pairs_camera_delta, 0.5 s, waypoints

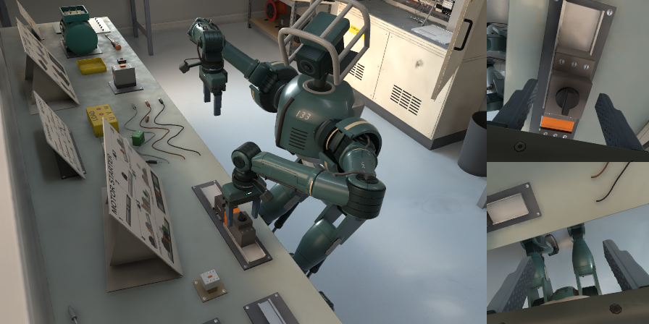R -99 -181 1365, -5 80 60, -40 -57 72, 80. L -3 155 1201, -6 81 58, -89 23 -40, 68. Base. Camera 929, 5 -80 -60

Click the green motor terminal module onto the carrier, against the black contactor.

R: position x=-102 y=+7 z=+67 rotation rx=-0.8 ry=+11.1 rz=+8.6 grip=-12 | L: position x=-37 y=-7 z=-86 rotation rx=+0.0 ry=+0.1 rz=-0.1
